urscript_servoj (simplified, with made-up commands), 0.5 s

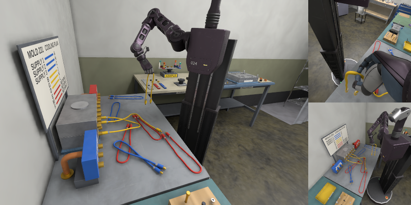R joints 42 129 -90 131 130 -58 -80, 72 -346 298, -48 2 -88, 39 90 -19, 1, tips 15 26 90, 16 43 92, 5 37 53, -9 36 47, -18 35 43. Torso joints 841. Base. Camera 913 235 572, -76 -48 -44, -56 82 7
servoj([0.7303, 2.2595, -1.5629, 2.2892, 2.2643, -1.0206, -1.3922])
rq_move(251)
set_thumb([0.015, 0.026, 0.090])
set_index([0.016, 0.043, 0.092])
set_middle([0.005, 0.037, 0.053])
set_ring([-0.009, 0.036, 0.047])
set_little([-0.018, 0.035, 0.043])
set_torso([0.841])
set_base([0.000, 0.000, 0.0000])

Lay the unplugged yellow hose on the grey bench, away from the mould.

servoj([0.7383, 2.0267, -1.7631, 2.3725, 2.0597, -0.6124, -1.3149])
rq_move(255)
set_thumb([0.016, 0.037, 0.085])
set_index([0.018, 0.032, 0.084])
set_ring([-0.009, 0.037, 0.047])
set_little([-0.018, 0.034, 0.043])
